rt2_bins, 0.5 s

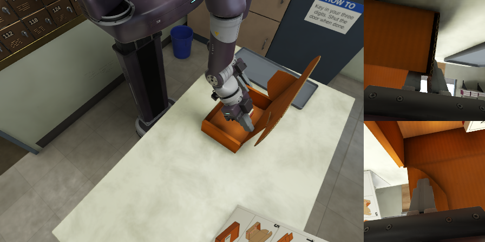R 536 -72 937, 66 7 -74, -10 100 0, 0. L 415 131 870, 82 2 -57, -3 100 0, 16. Base. Camera 591 -453 1519, -36 36 -86, 73 69 -1

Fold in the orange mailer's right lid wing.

0 74 127 136 129 125 122 255 128 128 128 128 128 128 230 128 128 128
